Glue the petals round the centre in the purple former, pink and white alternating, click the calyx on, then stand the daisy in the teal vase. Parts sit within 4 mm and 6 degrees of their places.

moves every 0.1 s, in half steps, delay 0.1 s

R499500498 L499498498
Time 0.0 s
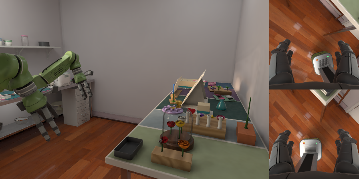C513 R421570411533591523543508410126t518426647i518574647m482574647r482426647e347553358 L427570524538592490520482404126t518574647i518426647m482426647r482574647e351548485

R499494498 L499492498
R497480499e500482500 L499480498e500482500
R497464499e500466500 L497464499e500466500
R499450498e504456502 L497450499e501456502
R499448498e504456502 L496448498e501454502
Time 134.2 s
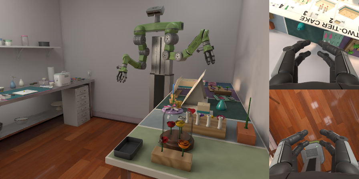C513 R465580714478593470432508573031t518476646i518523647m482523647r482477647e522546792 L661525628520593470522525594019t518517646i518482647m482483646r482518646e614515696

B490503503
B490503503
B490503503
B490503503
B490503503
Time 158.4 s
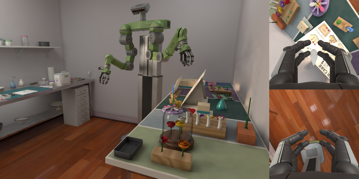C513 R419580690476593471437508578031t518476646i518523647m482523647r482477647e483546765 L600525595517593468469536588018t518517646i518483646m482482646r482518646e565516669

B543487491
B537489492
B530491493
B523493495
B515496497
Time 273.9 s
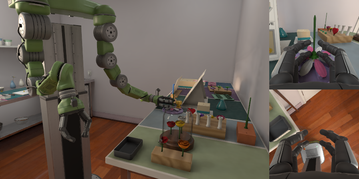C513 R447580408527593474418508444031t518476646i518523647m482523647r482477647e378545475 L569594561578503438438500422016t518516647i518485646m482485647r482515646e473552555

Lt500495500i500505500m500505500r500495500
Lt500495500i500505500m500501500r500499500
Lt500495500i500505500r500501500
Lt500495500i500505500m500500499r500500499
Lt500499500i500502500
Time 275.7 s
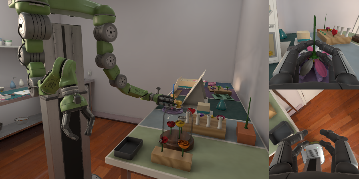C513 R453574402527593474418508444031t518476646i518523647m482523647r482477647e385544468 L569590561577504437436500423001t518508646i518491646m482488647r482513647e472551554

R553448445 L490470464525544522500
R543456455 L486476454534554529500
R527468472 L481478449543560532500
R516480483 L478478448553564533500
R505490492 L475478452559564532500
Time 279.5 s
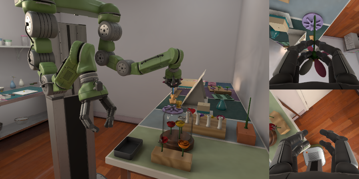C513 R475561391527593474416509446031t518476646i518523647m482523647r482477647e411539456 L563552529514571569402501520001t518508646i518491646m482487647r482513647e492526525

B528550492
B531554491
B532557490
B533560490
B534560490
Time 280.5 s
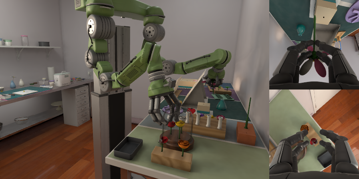C513 R534561405524593472413508452031t518476646i518523647m482523647r482477647e472539474 L631553537519571568404500526001t518508646i518491646m482487647r482513647e557526537

B521538494
B517531495
B513523496
B508515498
hold
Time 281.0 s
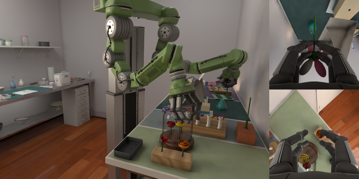C513 R552561408524593471412508454031t518476646i518523647m482523647r482477647e492539479 L653553538520571567404500528001t518508646i518491646m482487647r482513647e579526540

hold
R493498500
hold
hold
hold
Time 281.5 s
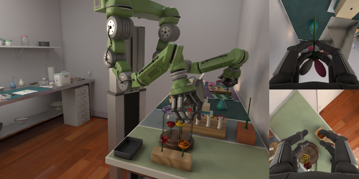C513 R552561408524593471412509454031t518476646i518523647m482523647r482477647e494539479 L653552538521571567404501529001t518508646i518491646m482487647r482513647e580526540

hold
hold
hold
hold
L499502510502500499500
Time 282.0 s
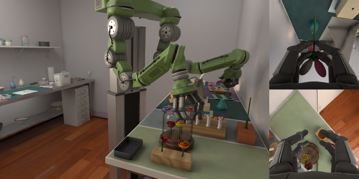C513 R554561409524593471412508454031t518476646i518523647m482523647r482477647e494539479 L654552538520571567404500529001t518508646i518491646m482487647r482513647e581526540

L505510523506500499500
L513520541511500496500e497520511
L520530560516500495500e491518517
L525540581522500494500
L528544593525500492500t500497499
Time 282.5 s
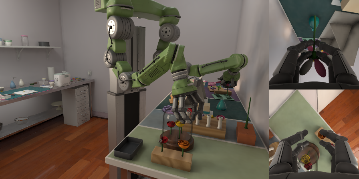C513 R554561408524593471412508454031t518476646i518523647m482523647r482477647e494539479 L657556547521565573404500528001t518508646i518491646m482487647r482513647e580530543

L527540587524500490500
L520534572519502493500
L514524550514502496500
L507514531510500497500
hold
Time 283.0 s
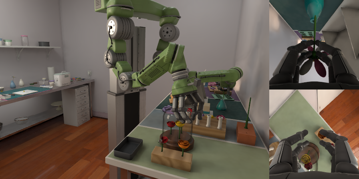C513 R553561409524593471412508454031t518476646i518523647m482523647r482477647e494539479 L663566567524549584404499528001t518509647i518492646m482487647r482513647e578538548

L498500504
hold
hold
L498498501503502498500
L500498500510500497500
L498496501517500494500
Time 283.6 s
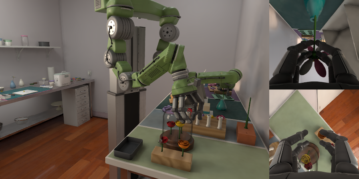C513 R553561408524593471412508454031t518476646i518523647m482523647r482477647e494539479 L664567569525546585404500528001t518509647i518492646m482487647r482513647e578538548

L499496503525500492500
L499498503532500488500
L501500502537500487500
L499502503537500487500
L499506503533500489500
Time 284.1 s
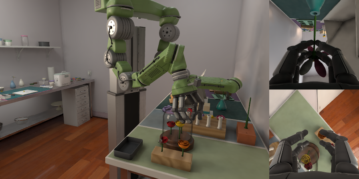C513 R553561408524593471412508454031t518476646i518523647m482523647r482477647e494539479 L664566570527521594404501528001t518509647i518492646m482487647r482513647e579541546

L498510501527500491500
L498514501519502493500
L498520501511502498500
L498526501504500500500
L498532501
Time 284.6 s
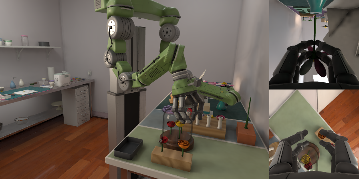C513 R554561408524593471412508454031t518476646i518523647m482523647r482477647e494539479 L664569570528498596404501528001t518509647i518492646m482487647r482513647e583543544

L498536501
L498538501
L498536501
L498530501
L497522502
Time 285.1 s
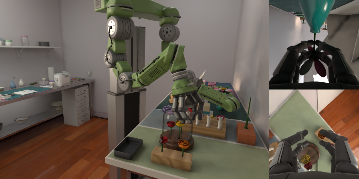C513 R554561408524593471412508454031t518476646i518523647m482523647r482477647e494539479 L665579570528497596404501528001t518509647i518492646m482487647r482513647e587543542

L497514502
L498506501
hold
hold
hold
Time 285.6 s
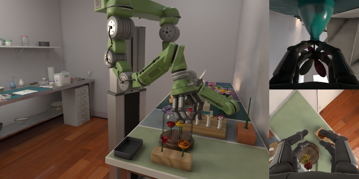C513 R553561408524593471412508454031t518476646i518523647m482523647r482477647e494539479 L664582570528498596404501528001t518509647i518492646m482487647r482513647e589544541

hold
hold
L497498499
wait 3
Lt500498499i500503499m500504499r500496498
Lt500501500i500501500m500501500r500499500
Li500499500m500499500r500501500
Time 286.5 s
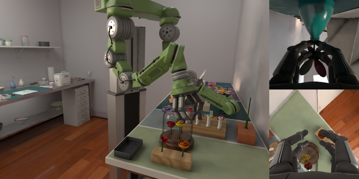C513 R554561408524593471412508454031t518476646i518523647m482523647r482477647e494539479 L664582570528498596404501528001t518509647i518492646m482487647r482513646e589544541

Lt500502500i500498500m500498500r500502500
Lt500502500i500497500m500498500r500502500
Lt500503500i500497500m500497500r500503500
Lt500509500i500491500m500492499r500508500
Lt500510500i500490500m500489499r500509500
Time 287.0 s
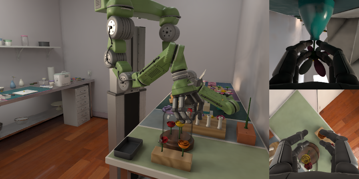C513 R553561408524593471412508454031t518476646i518523647m482523647r482477647e494539479 L664582570528498596404501528012t518515647i518487647m482483647r482517647e589544541

Li500491500m500489499r500505500
hold
hold
hold
L498498497t500506500i500494500m500494500r500505500
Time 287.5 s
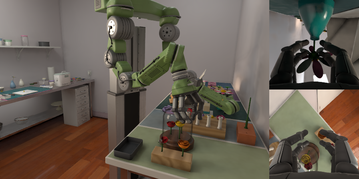C513 R553561408524593471412508454031t518476646i518523647m482523647r482477647e494539479 L664582570528498596404501528028t518522647i518478647m482473646r482523647e589544541

L496498489m500493500
L490498476
L486496462r500502500
L484496454497500499500t500504500i500495500m500496500r500505500
L483498452496500500500t500505500i500494500m500499501r500506500
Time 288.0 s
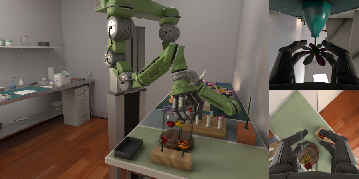C513 R554561408524593471412508454031t518476646i518523647m482523647r482477647e494539479 L663582563528498596404501528040t518528647i518472647m482466646r482528647e589543538

L483496456489500504500m500501501
L487492466481500507500i500498500
L489490474475498508500m500502500
L491490477470498509500
L491492477470500509500
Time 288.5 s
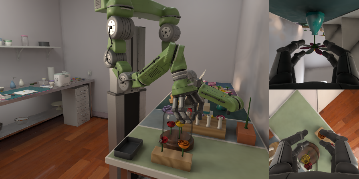C513 R553561408524593471412508454031t518476646i518523647m482523647r482477647e494539479 L659581553528515595404501528050t518533647i518467647m482466647r482533647e586543536

L492492479471500510500
L494492483476500507500
L496494489484498505500
L495496496490498503500
hold
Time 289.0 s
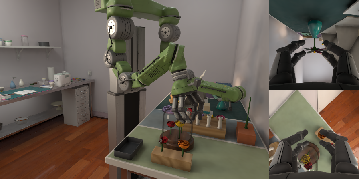C513 R553561408524593471412508454031t518476646i518523647m482523647r482477647e494539479 L658580548526537589404500528050t518533647i518467647m482467647r482533647e582541538

hold
hold
hold
L496492493
L494482483t500502500i500498500m500498500r500502500
L489466470498500501500t500508500i500492500m500493500r500508500
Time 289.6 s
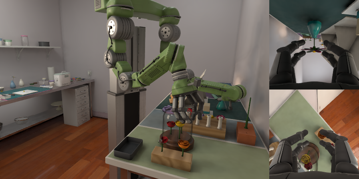C513 R553561408524593471412508454031t518476646i518523647m482523647r482477647e494539479 L658579546526538589404500528050t518533647i518467647m482467647r482533647e582541538

L484452458494500501500t500510500i500490500m500491500r500510500
L484436458484500505500
L487428463478500506500
Re502502499 L490442476481500507500e503462493
L494462487487500506500
